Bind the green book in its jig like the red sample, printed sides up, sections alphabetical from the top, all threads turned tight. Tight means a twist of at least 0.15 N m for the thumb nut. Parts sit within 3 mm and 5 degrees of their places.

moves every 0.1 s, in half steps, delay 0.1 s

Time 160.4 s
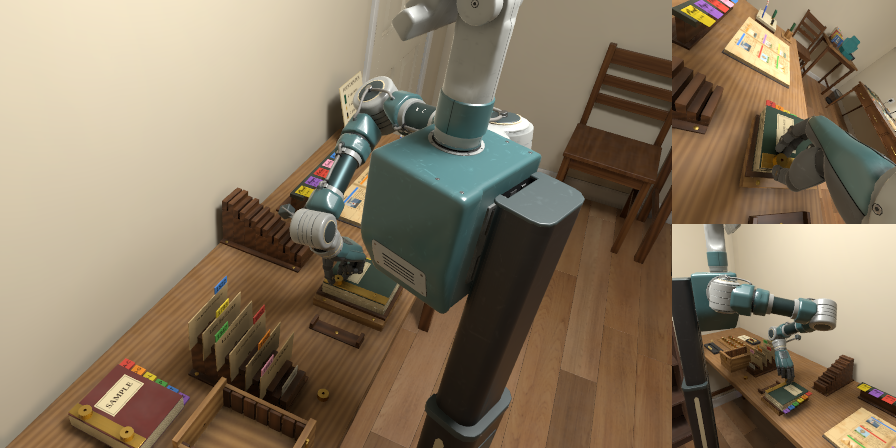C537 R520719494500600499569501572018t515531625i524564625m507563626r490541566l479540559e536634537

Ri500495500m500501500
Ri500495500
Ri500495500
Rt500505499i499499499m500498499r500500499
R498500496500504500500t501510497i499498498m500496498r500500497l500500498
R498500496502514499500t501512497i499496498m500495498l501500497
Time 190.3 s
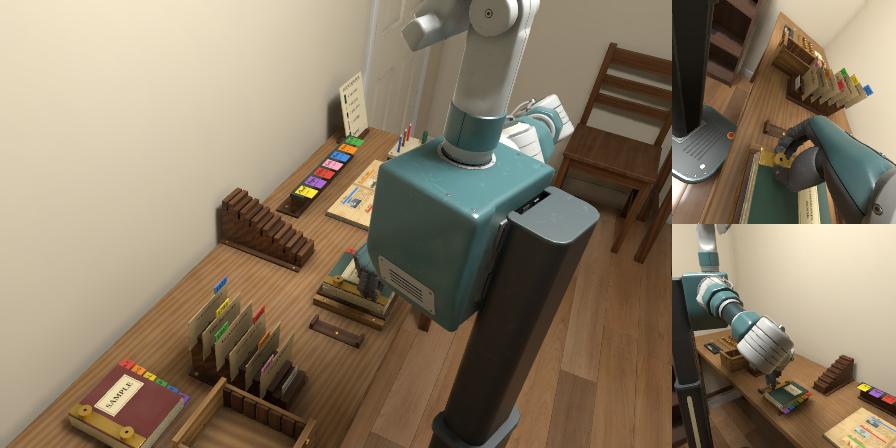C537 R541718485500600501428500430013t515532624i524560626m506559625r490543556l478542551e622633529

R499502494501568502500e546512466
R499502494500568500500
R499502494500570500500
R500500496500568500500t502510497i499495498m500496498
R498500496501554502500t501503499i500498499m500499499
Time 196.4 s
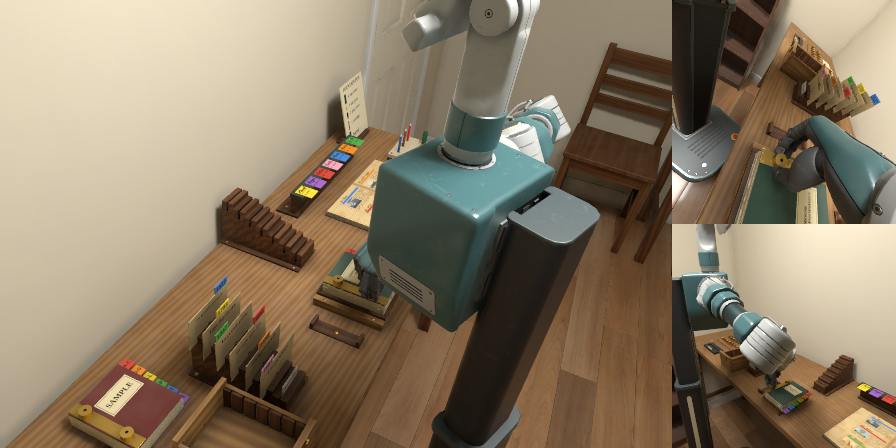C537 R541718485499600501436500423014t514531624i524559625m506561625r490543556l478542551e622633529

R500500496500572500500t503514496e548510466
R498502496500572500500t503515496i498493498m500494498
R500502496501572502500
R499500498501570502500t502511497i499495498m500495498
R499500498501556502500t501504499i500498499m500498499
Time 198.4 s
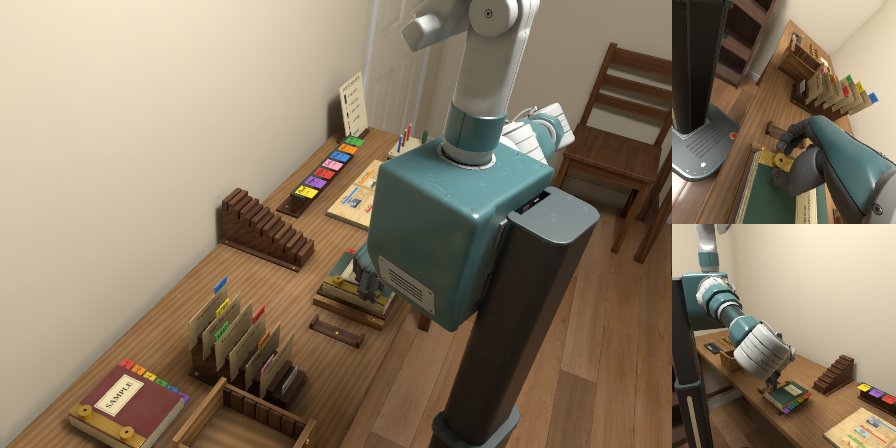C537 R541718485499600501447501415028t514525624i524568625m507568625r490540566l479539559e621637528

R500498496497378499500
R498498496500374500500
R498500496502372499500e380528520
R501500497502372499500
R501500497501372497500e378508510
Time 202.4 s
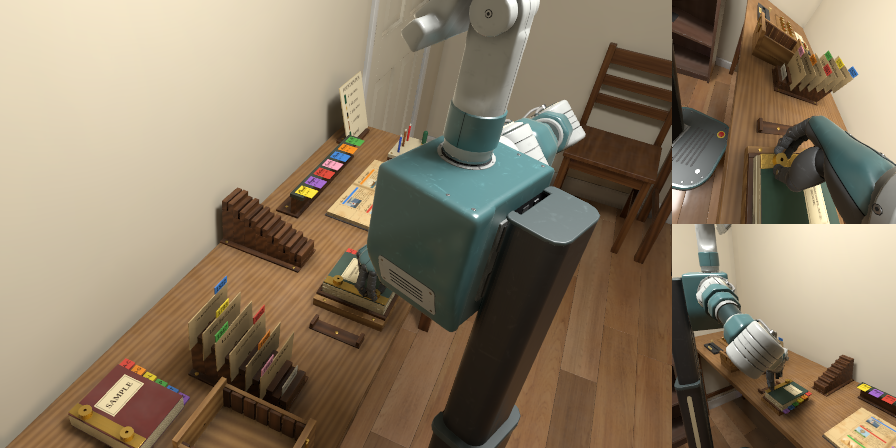C537 R541718485500600501416500446012t514532624i524559625m506561624r490542556l478542551e627634526

R498502495500572500500t504513496i498494498r500501500
R498502495500572500500
R498500496501564502500t502507498i499497499m500497499
R498500496503546501500t500499500i501500500m500499500r500499500
R497500497503528501500i501501500m500501500
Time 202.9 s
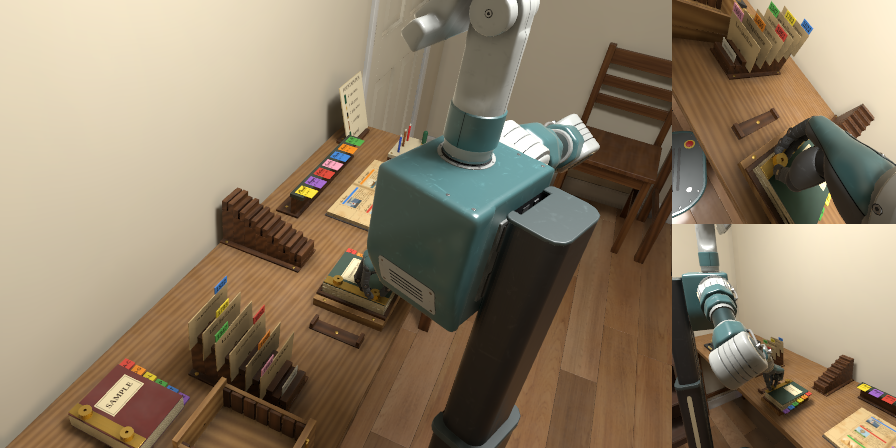C537 R541718485500600500400500497013t513532624i524559625m505561624r490543556l478542551e633638520

Rt501498500i500502500m500501500
R498500496500494500500t501498500i500503500m500502500
R498500496499476498500t501498500i500503500m500503500
R499500498501458497500t501496500i500507500m500506500r500499504l500499503
R500500500502444499500i499506500
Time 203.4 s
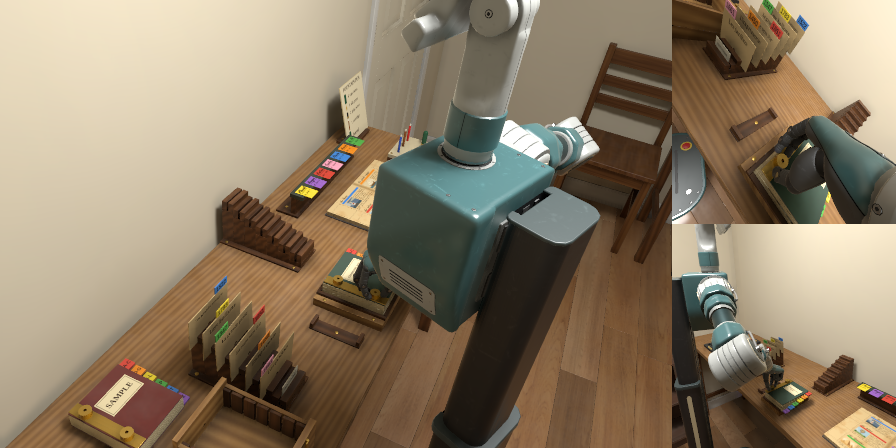C537 R541718484500600500400500498020t514528624i525563625m505565625r490542556l478542551e634640519

R500500500500434500500m501502500r500497504l501498506
R500498500500432500500t501499500r500499505
R497496499500432500500l500500503
R498498496500432500500r500501503l500500502
R498498496498428501500r500500502l500500502
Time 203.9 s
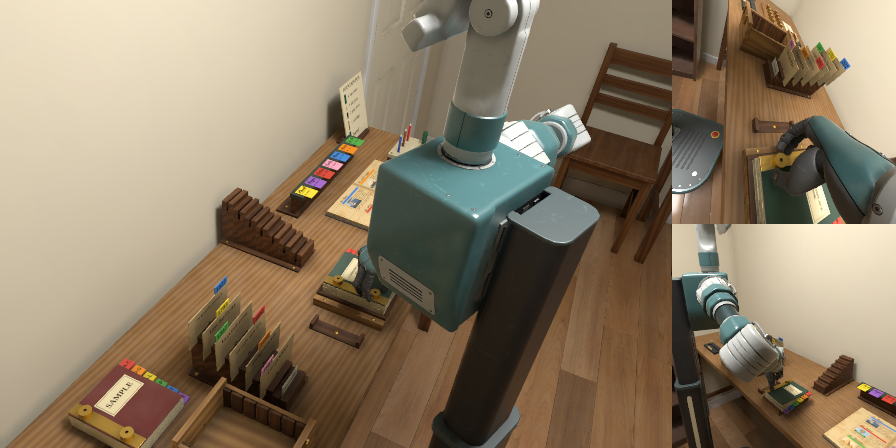C537 R541718485500600501416500446027t515526624i524568625m506568625r490540564l478540558e630635524

R500498496497418499500r500500502
R499498494497408499500
R499500494500396500500
R498500496500384500500e406538530
R498498496500376500500
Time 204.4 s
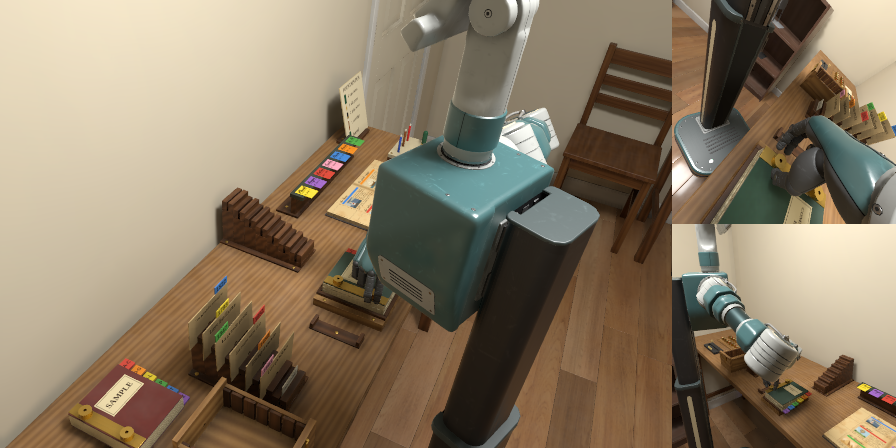C537 R541718484499600501478500402028t515525624i524568625m506568625r490540566l478539559e617640530

R498498496499372498500
R501500497501372497500
R501500497502374499500e380518511
R501500497502374499500e381502509
R501500497502374499500
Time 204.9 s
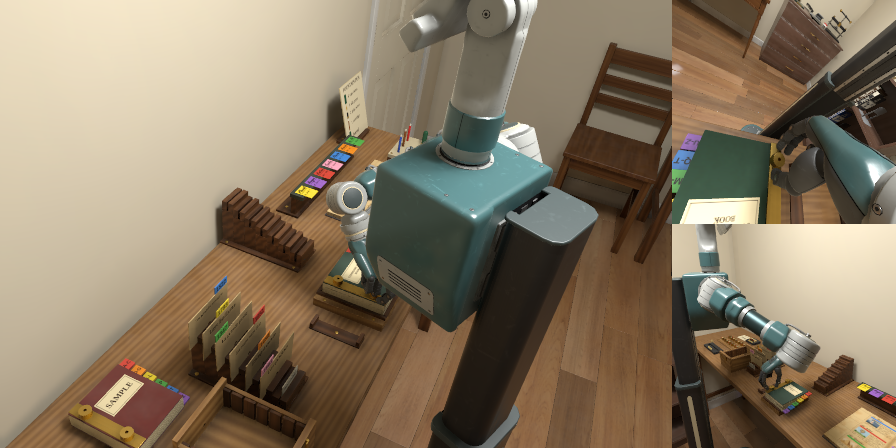C537 R541718484498600499569501428028t515525624i524568625m506568625r490540566l478539559e589648535

R501500497502374499500e390494494
R500502496502374499500e380468496
R499500498502384499500t500504500i500495500m500496500e386454494
R500500500502402499500
R502500499502428499500t500504500i500495500m500496500
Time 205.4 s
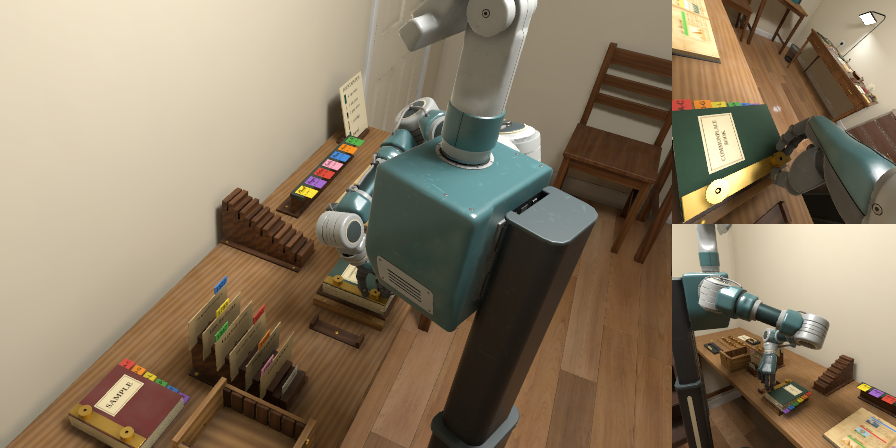C537 R541718484499600499594501535023t515527624i524566625m506566625r490540566l478539559e560643535

R503502497502454499500t500504500i500495500m500496500
R501502497500476500500i500495500m500496500
Rt500498500i500497500m500496501
Rt500498500i500500499m500499500
Rt500506499i499496499m500499499
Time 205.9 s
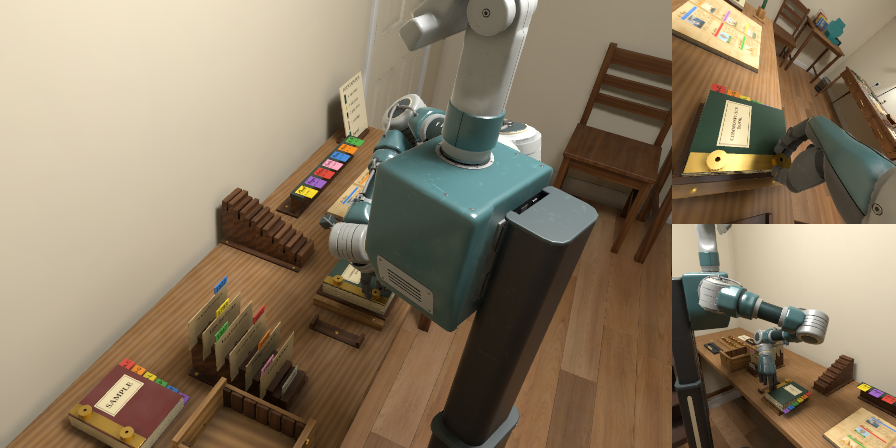C537 R541719484500600499579501561016t515530624i524561626m506561625r490540566l478539559e553641533

Rt501512497i499493498m500497498r500500497l501500498
R498500496502504499500t501509498i499495499m500498499
R498498496502518499500t501508498i499494498m500496499r500500497l501500497
R498498496500536500500t501509498r500500497
R501500497501560502500i498493498m499495498r500500497l500500498
R501500497501580502500r500500497l500500498
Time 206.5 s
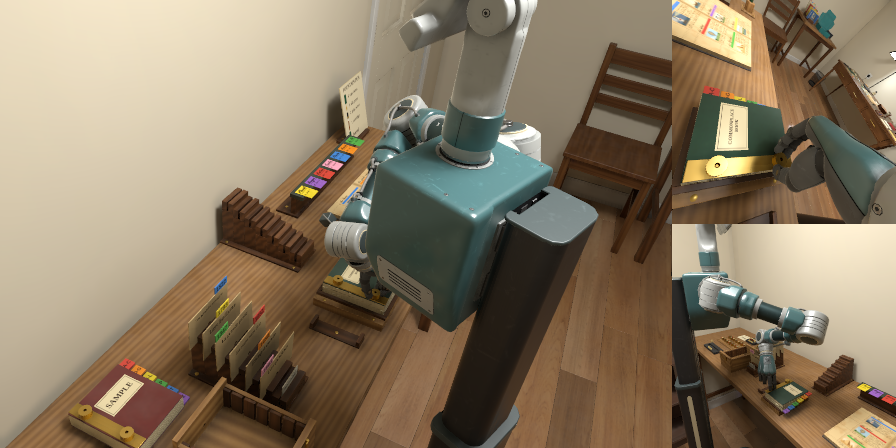C537 R541719484500600500586500551014t514532624i524561626m507561625r490540562l479540556e555642533

R500500496500598500500t502510497r500500497l500500498
R500500496498606501500l500501498e578498518
R500500496499610503500t502511497i499492497r500501498l500501498
R501500497501610502500l500501498
R500500496500612500500i498491497r499501499l500501498
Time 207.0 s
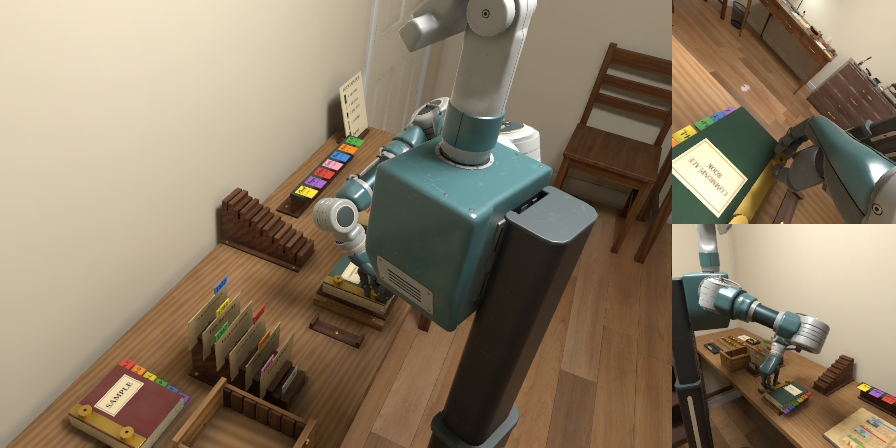C537 R541719484499600500596501471014t515532624i524561626m506560625r490540558l479540553e571643537

R500500496500612500500t501512496r499501499
R500500496501610502500t501513496l500501499e609482495
R500500496501610502500r500501499
R500500496499610503500r500502499
R500500496499610503500
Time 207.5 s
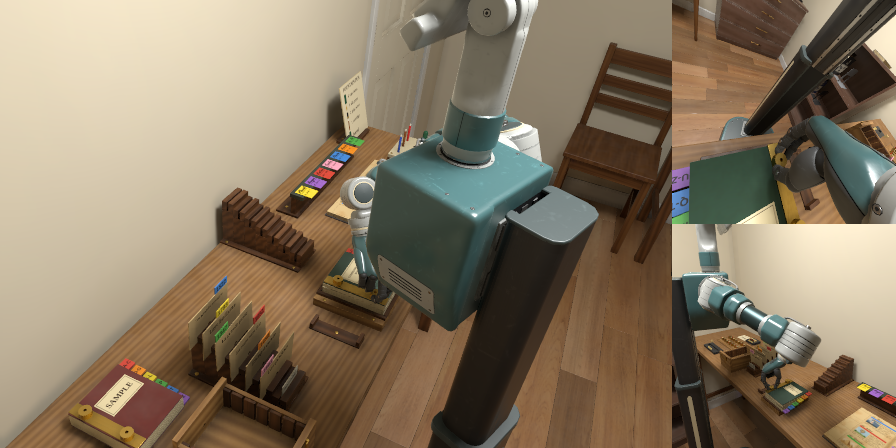C537 R541719485500600501530501405013t515531624i524560625m506560624r490542557l478542551e597640537

R500500496501610502500
R500500496501608502500
R500500496501598502500
R500500496501588502500
R498500496501580502500e552492470
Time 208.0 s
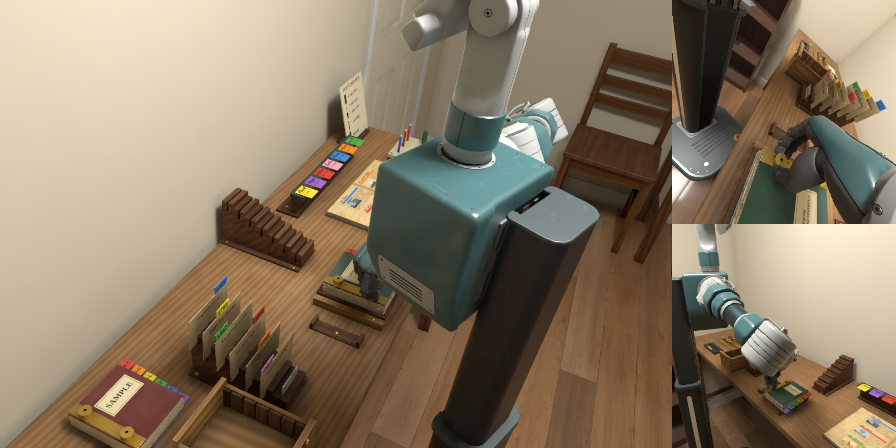C537 R541718485500600501441500419013t514531624i524560625m506560625r490543556l478542551e621634529

R499500494501574502500e546506466
R499500494500570500500e544516465
R500500496500570500500
R500502496502572499500
R498500496503572501500t503510497i499494498
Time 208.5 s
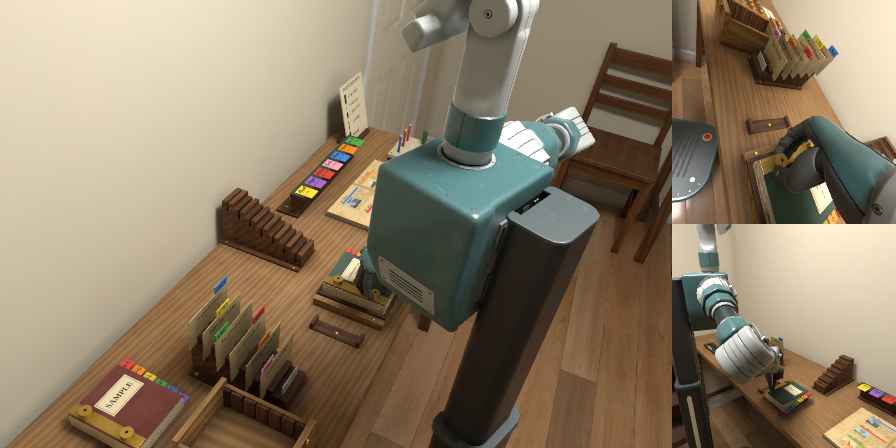C537 R541718485500600500404500471013t513532624i524560625m506560625r490543556l478542551e632636522

R498500496501558502500t501503499i500498499m500498499
R498500496501540502500t500499500i500501500m500501500
R498500496t500499500i500501500
Rt501498500i500502500m500502500
R498500496501486497500t501498500i500502500m500502500
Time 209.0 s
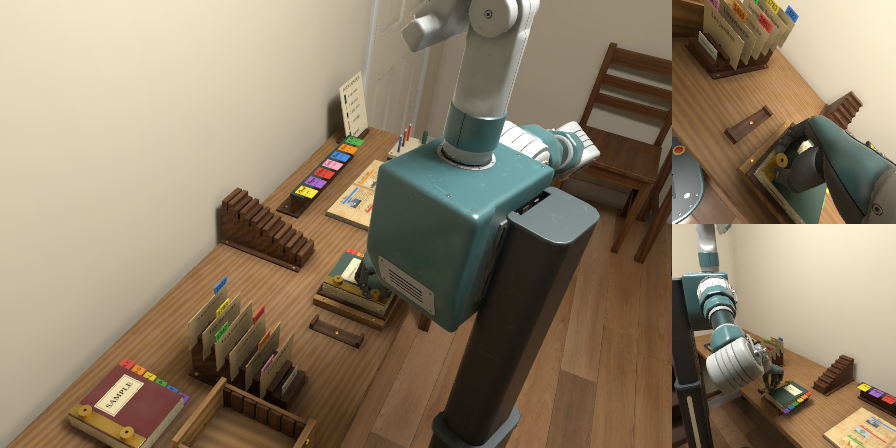C537 R541718484499600501401499512016t512530624i524561625m506562625r490543556l478542551e634642518

R499500498499468498500t501495500i500506500m500505500r500499501l500499501
R500500500499448498500t501496500i500506500r500500503
R500500500500436500500t501498500r500499504l501498505
R499498498500430500500t501500500m501502500r500497504l501499503
R497498499500430500500t501500500r500498505l501499506
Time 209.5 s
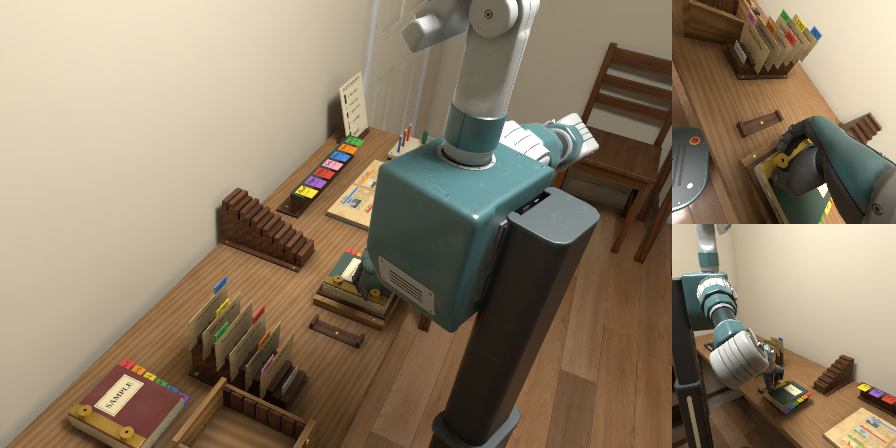C537 R541719484500600501401500487027t514525624i524567625m506567625r490543558l478541552e633637521

R497498499500430500500r500500504
R498498496500430500500r500500504l500499504
R500498496500422500500
R499498494497410499500
R498498495497400499500r500500501
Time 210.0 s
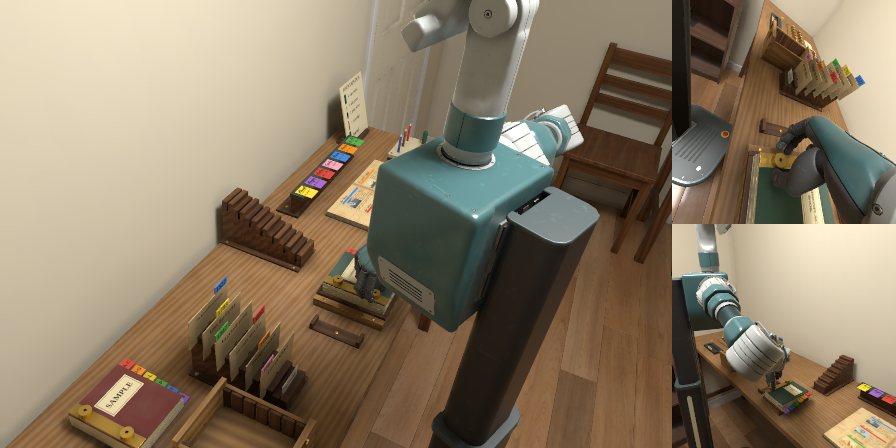C537 R541718485499600502430501428028t515525624i524568625m507568625r490540565l478539559e626636526

R498498495499390498500
R500498496500380500500e402536530
R500500496499374498500
R501500497499374498500
R501500497501376497500
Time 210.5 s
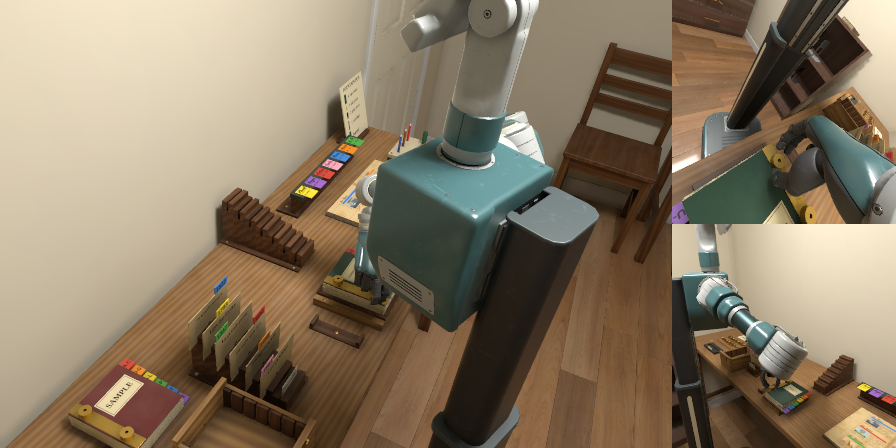C537 R541718484498600500519501402028t515525624i524568625m507568625r490540566l478539560e604645533

R503500497502376499500e382510511
R501500497502374499500
R499500498502374499500
R498500496502376499500e389484497
R501500497502382499500t500503500i500495500m500496500e378454497
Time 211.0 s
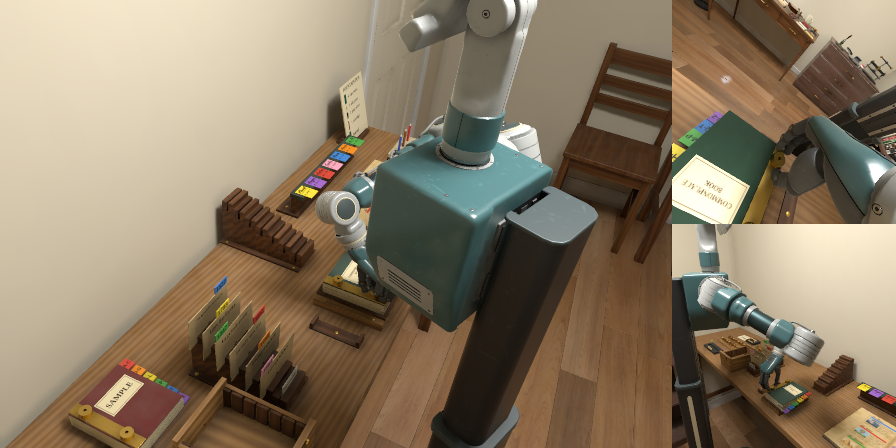C537 R541718484499600499596501471028t515525624i524568625m507568625r490540566l478539560e576649535

R500500500502398499500t500504500
R502502499502420499500i500495500m500496500
R503502497502446499500t500503500i500495500m500496500
R501502497502470499500t500503500i500495500m500496500
R498500496500488500500t500503500i500494500m500496500
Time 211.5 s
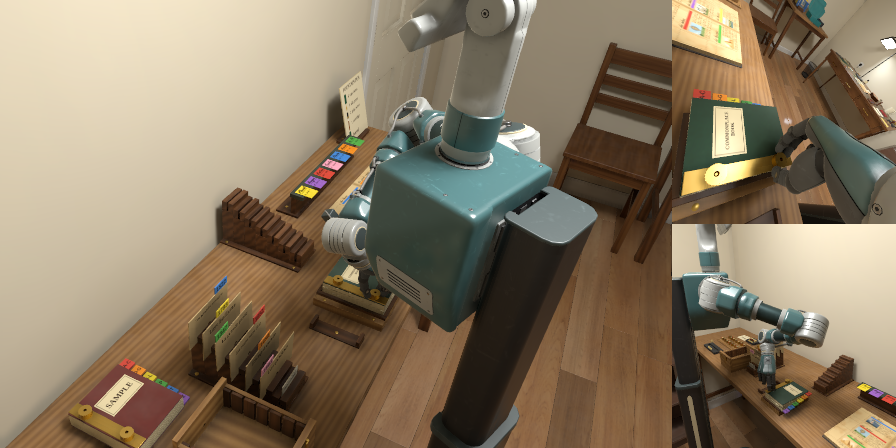C537 R541719484499600500587501549019t515529624i524562626m507563625r490540566l478539560e556643534

Rt500499500i499498499m499500500
Rt501504499i499496498m500498499r500500499l501500499
Rt501510497i498494498m500496498r500500497l501500498
Rt501514496i499492497m500494497l501500497
R498500496500512500500r500500497
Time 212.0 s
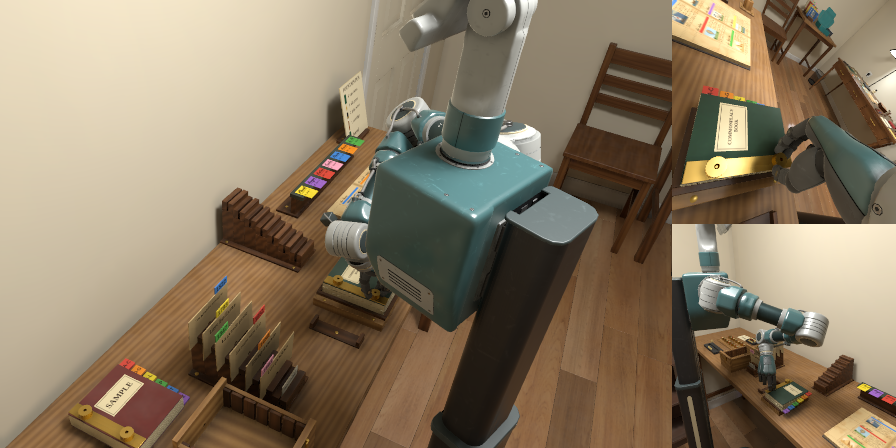C537 R541719484499600500585501553015t515531624i524561626m506562625r490540565l479539559e555643533

R498500496500530500500i499491498m500493498r500500497l501500497
R499500498500554500500i498491498r500500497
R501500497500576500500r500500497l500500498e548500514
R500500496501596502500m499492497r500500497l500500498
R500500496501610502500
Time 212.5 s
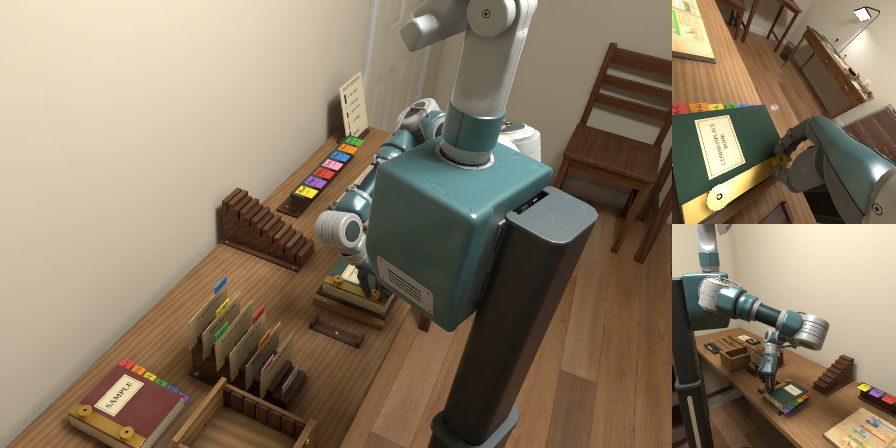C537 R541719484500600500599500514014t514532624i524559626m507562625r490540560l479539554e561643535

R500500496499618503500t503512497i498493497r500501498l500501498
R498500496498620501500
R498500496498620501500e609486504
R498500496501620502500t501513496m500494497r499501499l500501499
R498500496501620502500
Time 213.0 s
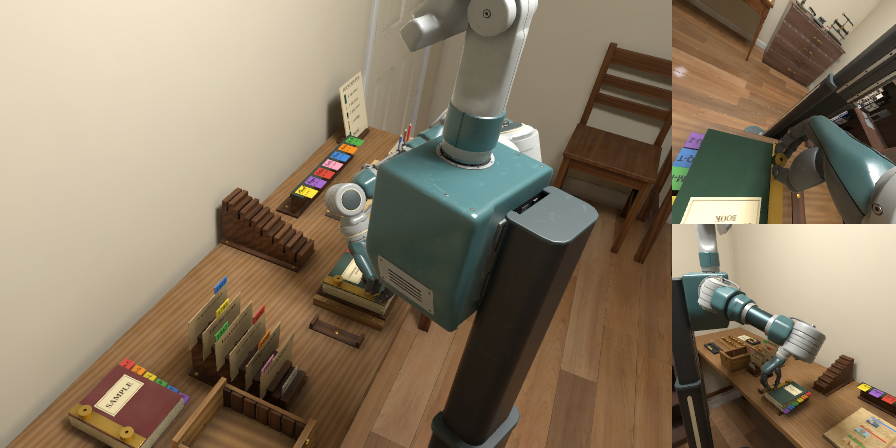C537 R541719485500600500563500423014t515531624i524560625m506561625r490541558l479540552e584643537

R500500496501620502500
R498500496501620502500r500501499l500501499
R498500496501618502500
R498500496501610502500t501511497i499494498m499495498r500502499e592466470
R498502496501600502500t501509498i499496499m499496499
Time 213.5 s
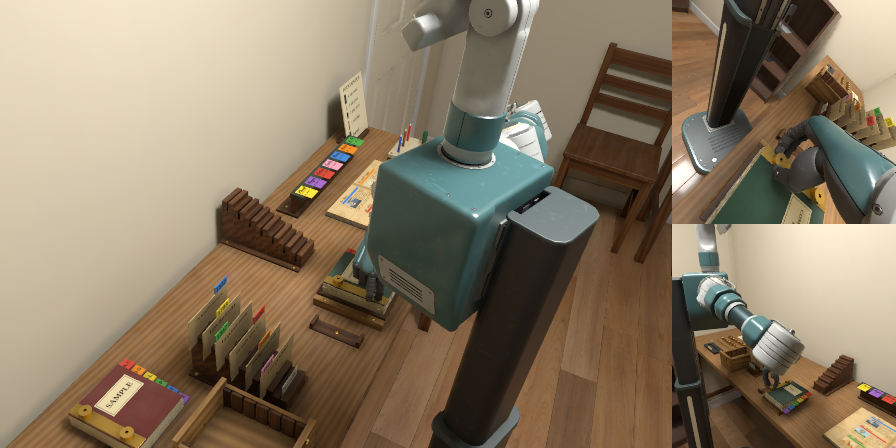C537 R541719485500600501465501406014t515531624i524559625m507561625r490542556l478542551e613638532

R498502496501592502500
R498500496499584503500e559494465
R498500496499576503500t502511497i499495498m500495498
R500502496500572500500t502513496i499494498e546514465
R498502496500572500500t502514496m500494497
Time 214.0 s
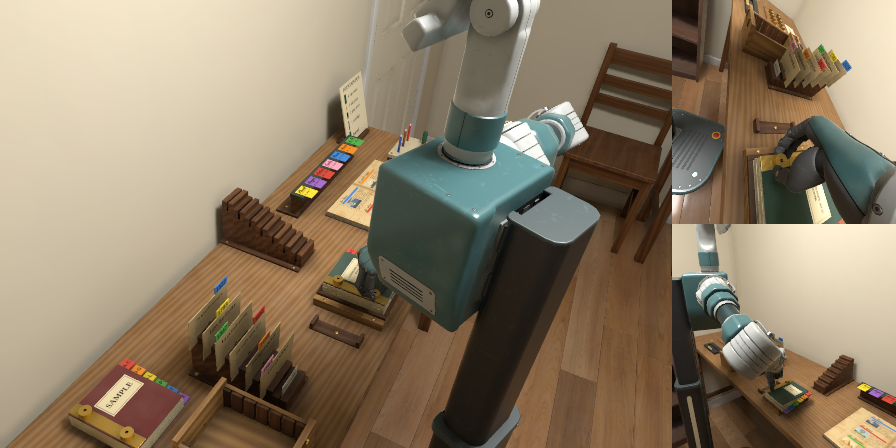C537 R541718485499600501414500449014t514531624i524559625m506561625r490543556l478542551e628634525

R501502497500574500500t502513496
R499500498501562502500t502506499i500497499m500497499
R497500499501544502500t501499500i500501500m500499500
R497500499502526499500t501498500m500501500
R499500498502512499500t501498500i499502500
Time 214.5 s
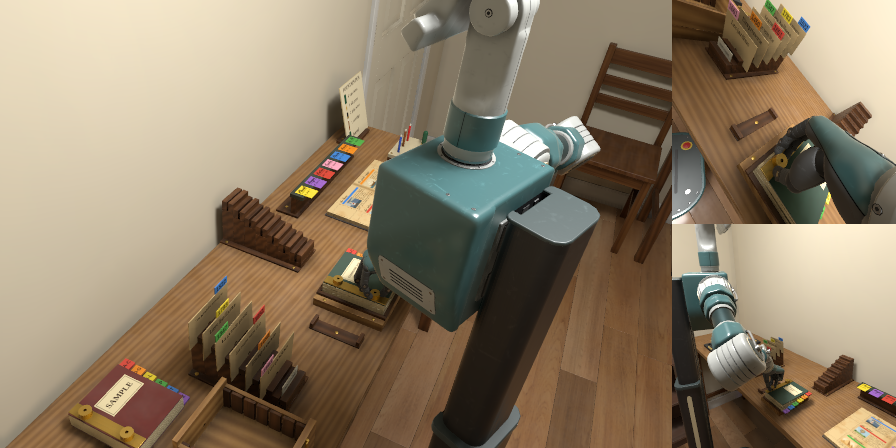C537 R541719485499600500400499502016t513530624i524559625m506562625r490543556l478542551e634639519

R499500498502494499500t500498500i500502500m500502500
R499502498500474500500t500497500i500504500m500503500
R499500498499456498500t501497500i500507500m500505500r500499502l500499501
R499500498499442498500r500498506l501498505
R499498498500434500500i500504500r500498504l500499504
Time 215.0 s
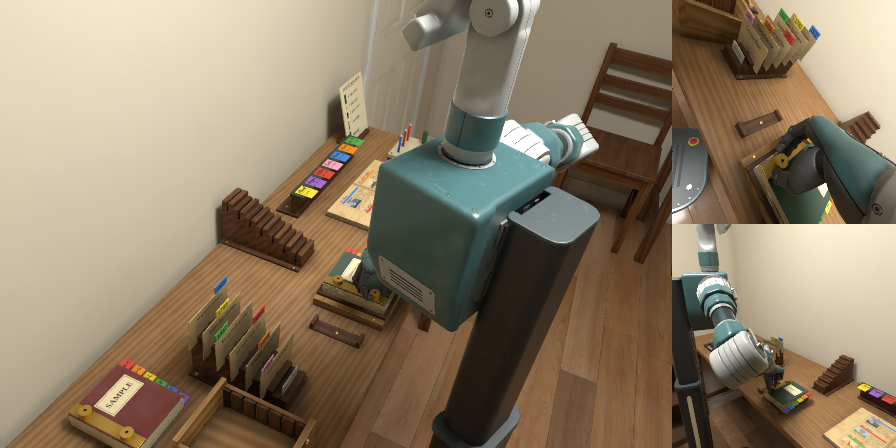C537 R541719484500600501401500484025t514526624i524566625m506567625r490542557l478541551e633638520

R497498499500430500500r500497504l501499506
R497498499500430500500r500498504
R498498496500428500500l501499504
R500498496500418500500l500500502
R499498494498406501500r500501502
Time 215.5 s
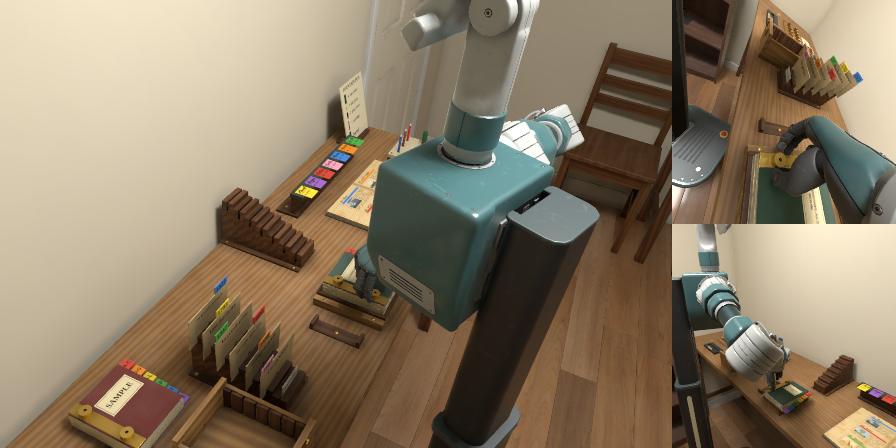C537 R541718485500600501423501436027t515525624i524568625m506568625r490539564l479539558e627636525

R498498495497394499500
R499498494499388498500
R500498496499384498500
R501500497499382498500
R501500497499382498500
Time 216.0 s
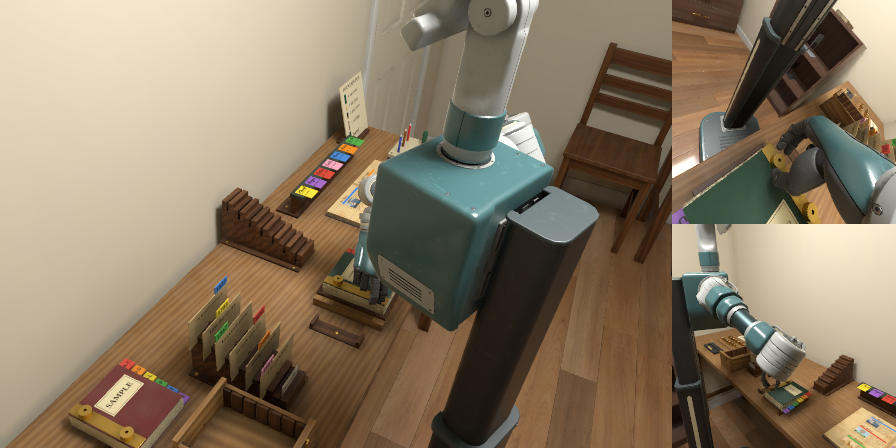C537 R541718484499600500513500401027t515525624i524568625m506568625r490540566l478539560e609644532

R501500497502382499500e390524514
R501500497502382499500e387508513
R499500498502382499500
R499500498502384499500
R500500496502384499500e394484499
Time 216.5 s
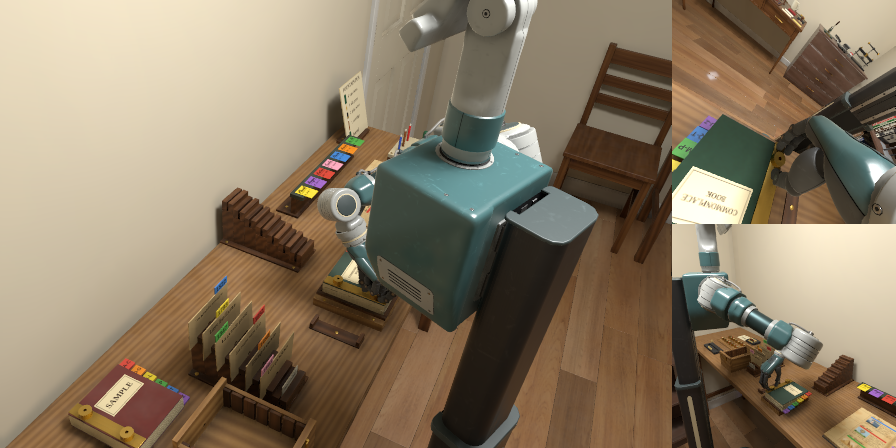C537 R541718484499600499591501459027t515525624i524568625m506568625r490540566l478539560e582649535

R501500497502384499500e383454502
R500500500502382499500
R499500498502392499500t500504500i500496500m500495500e406460489
R500500496502406499500e415462485
R499500498502428499500t500504500i500496500m500495500
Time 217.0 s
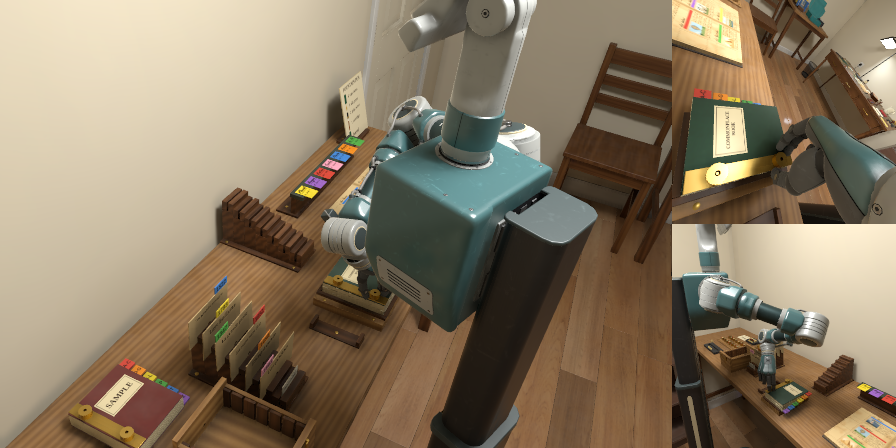C537 R541719484499600500585501553023t515527624i524566625m506565625r490540566l478539560e556642534

R501502497500452500500t500503500i500496500m500501500
R499500498500474500500t500503500i500496500m500501500
Rt500503500i500495500
R500500496t500499500i500495500
Rt501500500i500499500m500499500
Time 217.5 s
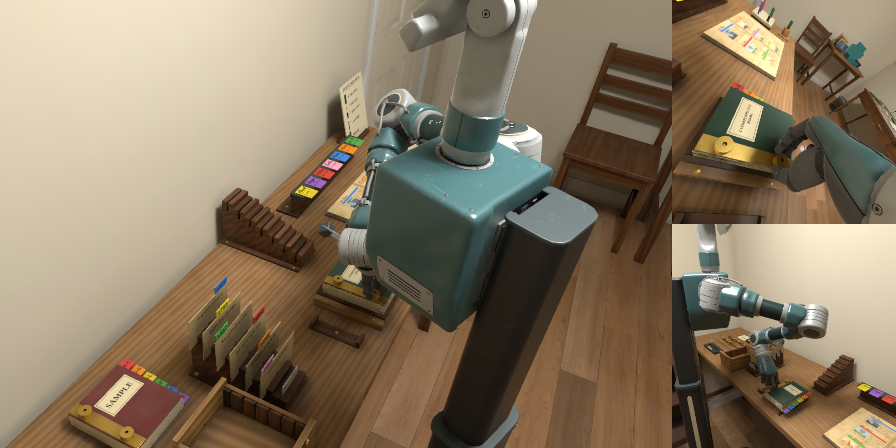C537 R541719484500600500565500576016t515531624i524560626m506565625r490540566l478539560e547638532

Rt501505499i499498499m500497499
R500500496500502500500t501510497i499496498m500495498r500500497l501500497
R499500498500512500500t501513497i499494498m500494498
R499500498500524500500t501514495i499492497m500493497r500500497
R501500497500538500500t501514495r500500497l501500498
R502500499500552500500t502515495i498492497m499492497l501500498
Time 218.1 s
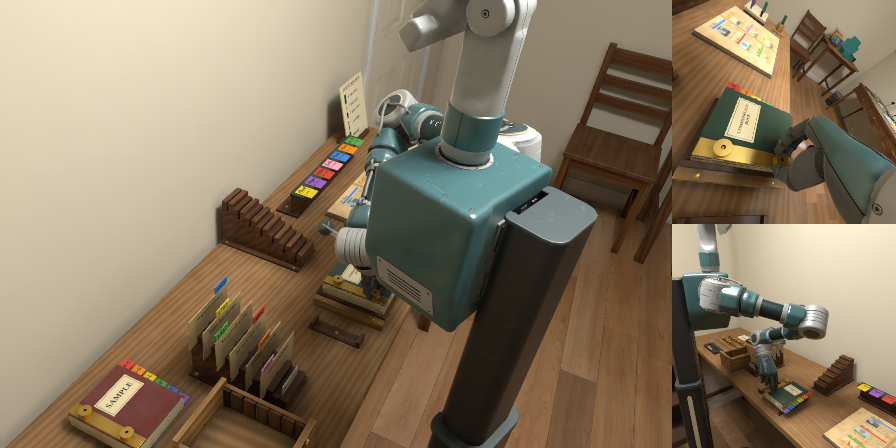C537 R541719484500600500571500571013t515533624i524559625m507563625r490540563l479539557e548639532

R502498499500570500500r500500497l500500498
R503498497500584500500r500500497l500500498
R503500497500592500500
R503500497498594501500r500501498l500501498
R503500497499596503500t502518494i499491497m500492497l500501498
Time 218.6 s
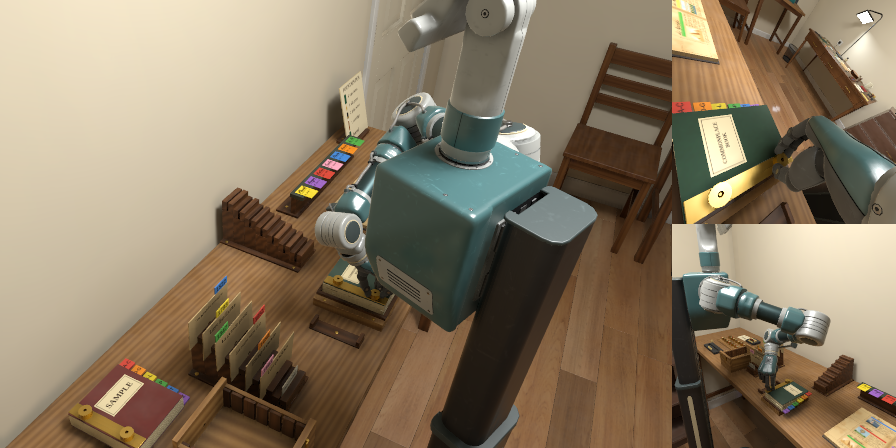C537 R541719485500600500597500525013t515533624i524559625m506562625r490540559l479539554e560641535

R503500497501596502500t502520493i498490497m500491497
R502500495500594500500t502522492i498489496m500490496r499501499l500501499e583496509
R502500495500594500500
R502500495500594500500r500501499l500501499
R502500495501594502500r500502499e593486498
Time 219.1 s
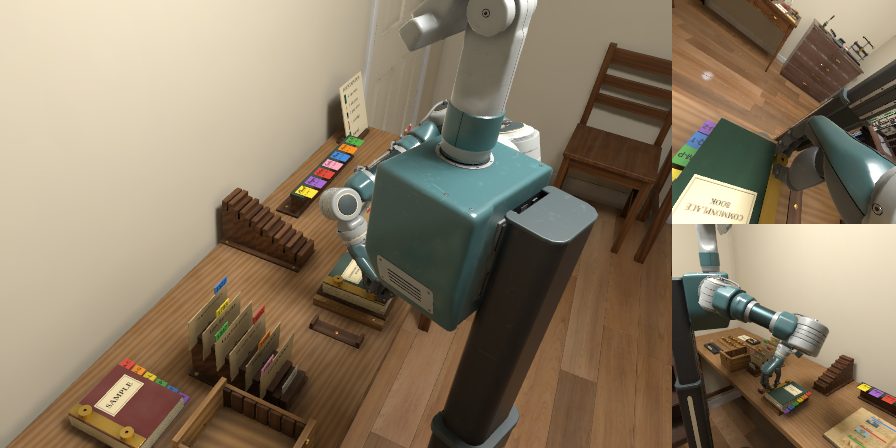C537 R541719485500600500584500445012t515533624i524558625m506562625r490541557l478541552e580641538

R502500495501594502500
R501500493501594502500
R501500493499596503500t505523491i498491497
R501500493499592503500t505521493i498493498
R499500494501578502500t506523491i498492497
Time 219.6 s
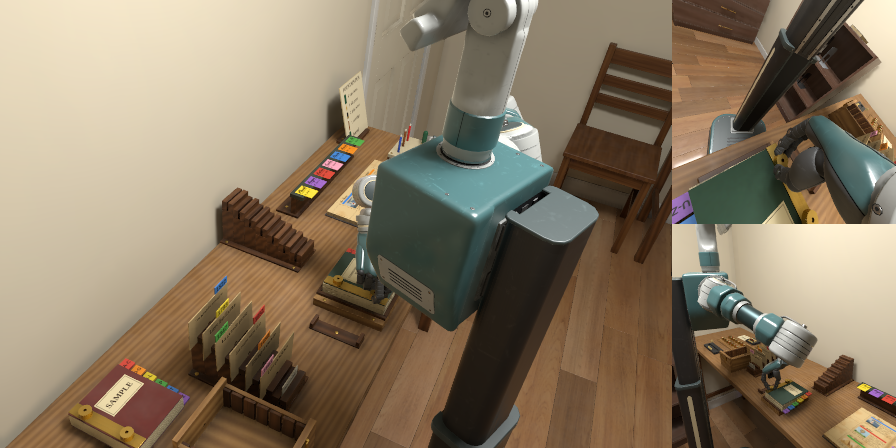C537 R542719485500600500508500400012t513533624i524557624m507562625r490543556l478542551e604638536

R499500494500558500500m499489495
R499500494500542500500
R499500494501530502500t507524491
hold
hold
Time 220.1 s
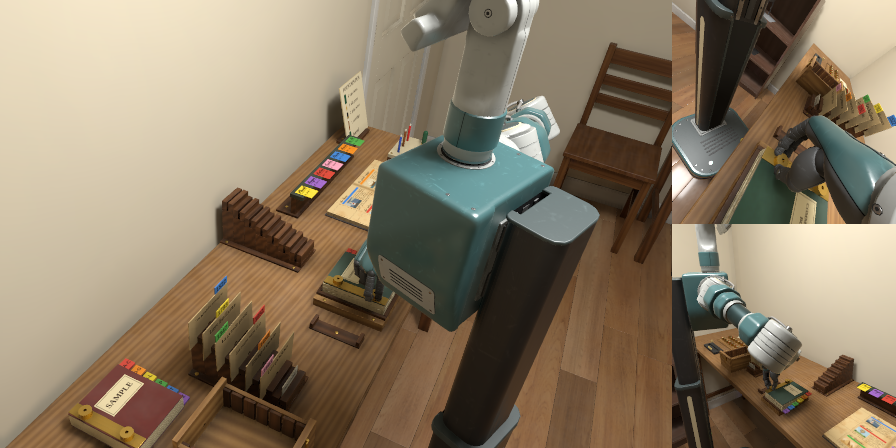C537 R542719485500600500459500409012t513533624i523557625m506562625r490543556l478542551e617635532

R498500496500500500500
hold
hold
R499500494t504512497i499496499m500494498
Rt499500500i500499500m500499500
Rt500499500i500501500m500501500
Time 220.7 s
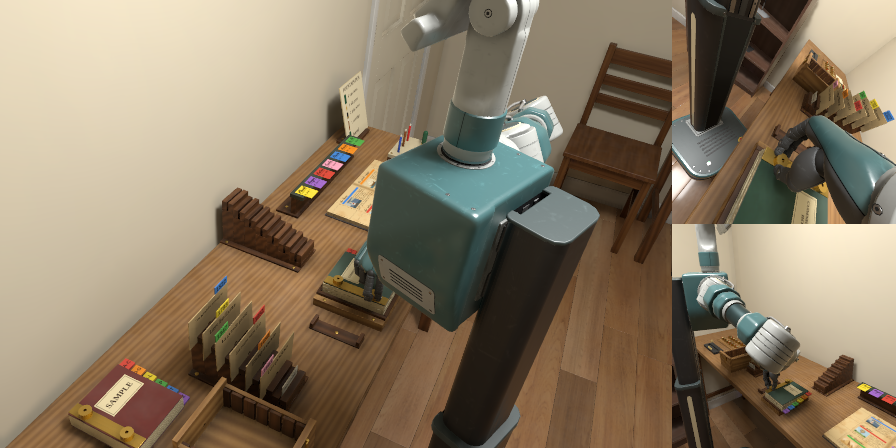C537 R542719485499600500457500410012t513532624i523557625m506563625r490543556l478542551e617634531

R500500496502496499500t501499500i500502500m500502500
R498500496502484499500t501499500i500503500m500503500e486498508
R497500497500466500500t501499500i500503500m500503500
R496500500500442500500t502495499i500508500m500505500r500498503l500499503
R497498499500420500500m500502500r500497504
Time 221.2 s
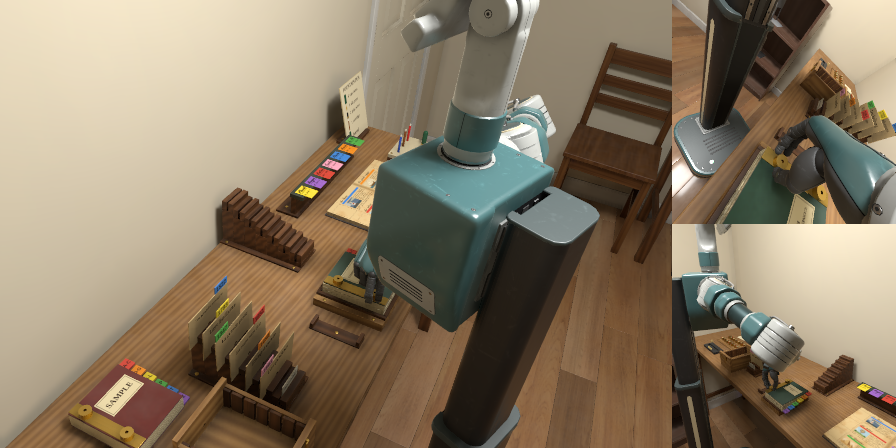C537 R541719484499600500471500404020t513528624i524561625m506566625r490543556l478542551e614635533

R497496499500402500500t502497500i500506500m500501500r500500505l501498506e408518523
R497496499500390500500r500500503
R497498499502382499500l500500503
R499500498502380499500t500501500r500500502l500500502e381512509
R501500497501380497500r500500502
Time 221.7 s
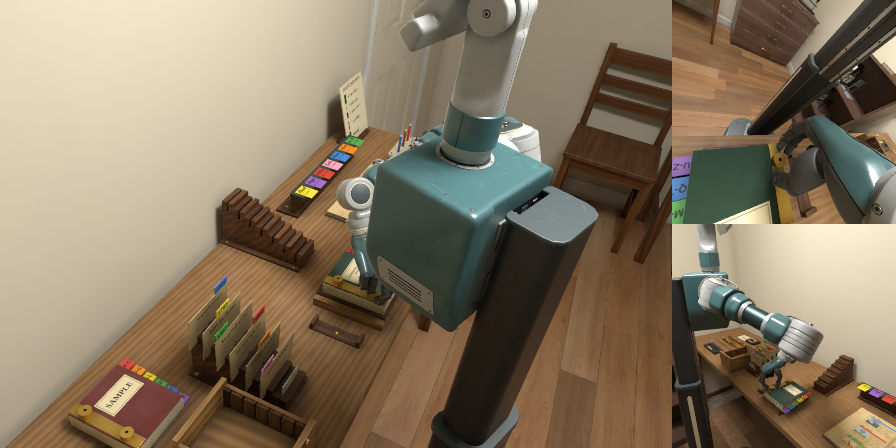C537 R541718484498600500558501418029t515524624i524568625m506568625r490541562l478540557e592640538

R499498498501382497500r500500502
R499500498502382499500r500500502l501500501
R501500497502382499500e402498486
R501500497502382499500
R499500498502384499500t500502500i500499500m500498500r500499501
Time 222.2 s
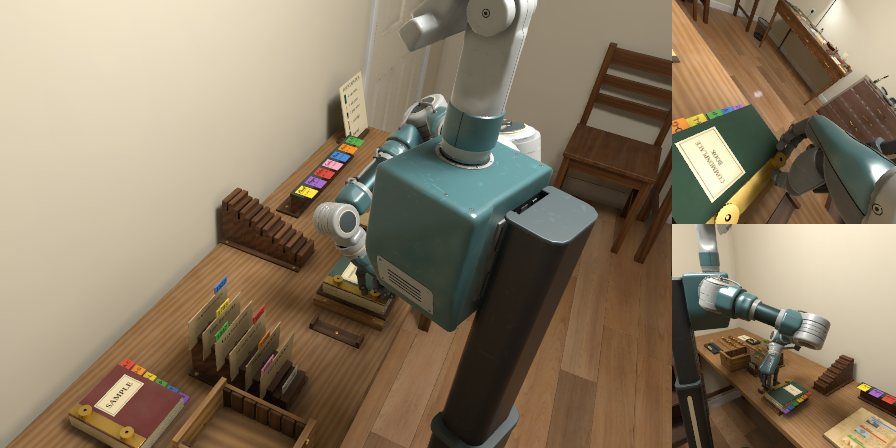C537 R541719484499600500600501507028t515525624i524568625m506568625r490541565l479539559e565641536

R498500496502396499500t500504500i500497500m500496500r500499501
R500500496502414499500m500496500
R501500497500442500500t500503500i500497500m500496500
R501502497500464500500t500503500i500497500m500496500
R499502498500484500500t500503500i500497500m500496500
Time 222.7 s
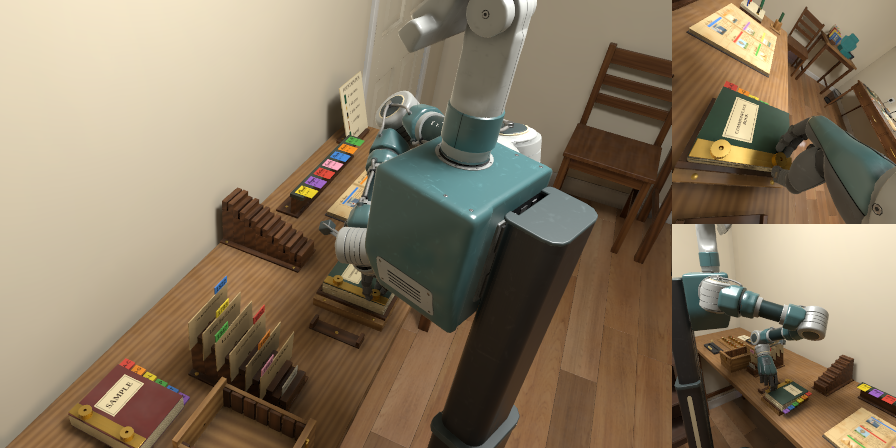C537 R541719484499600500570501571020t515529624i524565625m506564625r490540566l479539559e549639532

Rt500499500i500497500m500495500
Ri500496500m500501500
hold
Rt500504500i499500500m500497499
R500500496500506500500t501510498i499498499m500493498r500500498l500500499
R500500496500516500500t501511498i499496499r500500497l500500497
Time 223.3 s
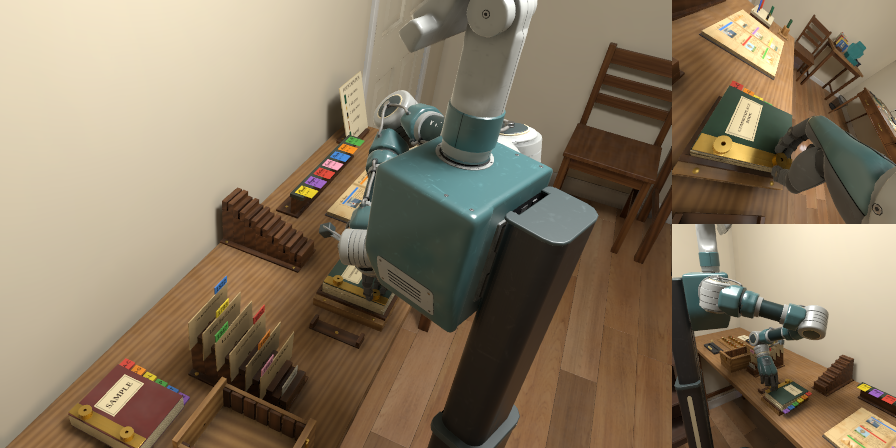C537 R541719484500600500565501576016t515530624i523562625m507562625r490540566l479539559e548639532

R499500498500532500500t501512496i499494498m499492497r500500497
R499500498500544500500t501514496i499493498m499491497r500500497l501500497
R501500497500554500500t502515495m499490496r500500497
R500500496500560500500r500500497l501501498
R502500495500564500500t504517494i499494498m499488495r500500497l500500498
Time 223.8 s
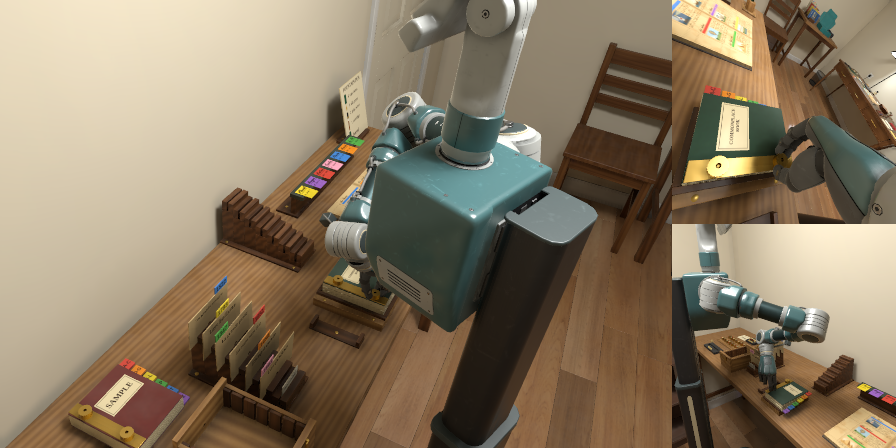C537 R541719485500600500587500550014t513532624i523559625m507562626r490540561l479540555e553640533

R502500495500566500500t505519493i499493497m499487494l500500498
R502500495500566500500t505521492i499492497m499485493r500501498l500500498
R500500496501564502500t506521492i499493497l500501498
R501500497501564502500m499487494r499501498
R501500497501566502500m499486494r499501499l500501499
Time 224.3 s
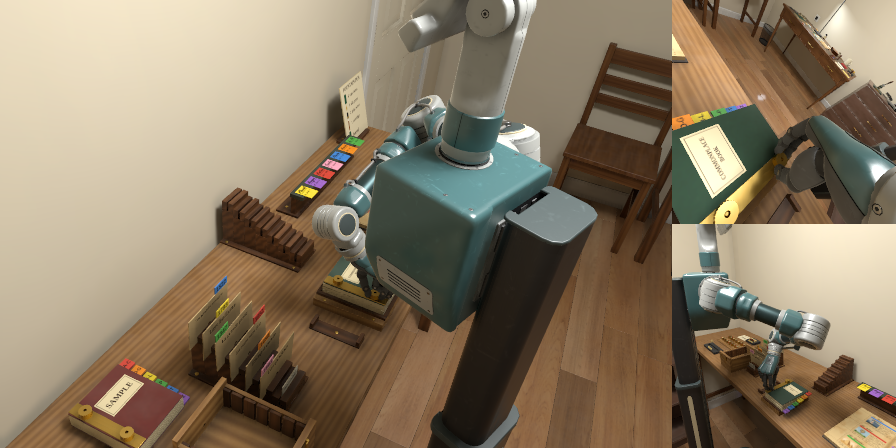C537 R541719484500600500600500496012t512533623i524559624m506561625r490541558l479540552e563642536

R500500496500566500500
R500500496498564501500t508520493r500502499l500501499e556492508
R502500495499564503500
R502498495501564502500
R502498495500564500500
